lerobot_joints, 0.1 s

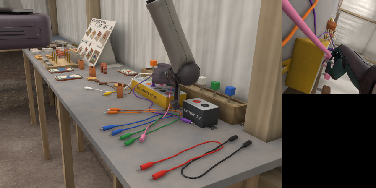R joints 17 83 -4 73 -102 -82 -52, 587 49 71, 69 62 -37, -66 75 4, 0, tips 16 36 106, 19 56 108, 6 46 62, -11 43 56, -22 42 51. Torso joints 868. Base. Camera 28 -824 352, 43 85 -31, 89 -45 1
{"j1.pos": 16.9, "j2.pos": 82.9, "j3.pos": -3.6, "j4.pos": 73.1, "j5.pos": -102.2, "j6.pos": -82.2, "j7.pos": -51.7, "grip.pos": 0, "thumb_x.pos": 16.3, "thumb_y.pos": 35.8, "thumb_z.pos": 105.9, "index_x.pos": 18.6, "index_y.pos": 56.0, "index_z.pos": 107.9, "middle_x.pos": 6.4, "middle_y.pos": 45.6, "middle_z.pos": 62.5, "ring_x.pos": -10.6, "ring_y.pos": 43.3, "ring_z.pos": 55.7, "little_x.pos": -21.8, "little_y.pos": 42.1, "little_z.pos": 50.9, "t1.pos": 868.1, "forward.pos": 0.0, "left.pos": 0.0, "turn_left.pos": 0.0}

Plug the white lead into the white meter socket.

{"j1.pos": 17.1, "j2.pos": 85.2, "j3.pos": -3.7, "j4.pos": 70.6, "j5.pos": -102.2, "j6.pos": -82.2, "j7.pos": -51.4, "grip.pos": 1, "thumb_x.pos": 20.3, "thumb_y.pos": 58.8, "thumb_z.pos": 89.9, "index_x.pos": 23.6, "index_y.pos": 34.0, "index_z.pos": 90.9, "middle_x.pos": 6.5, "middle_y.pos": 45.2, "middle_z.pos": 61.9, "ring_x.pos": -10.0, "ring_y.pos": 42.8, "ring_z.pos": 55.7, "little_x.pos": -21.3, "little_y.pos": 42.2, "little_z.pos": 51.0, "t1.pos": 867.8, "forward.pos": -0.1, "left.pos": 0.0, "turn_left.pos": 0.0}
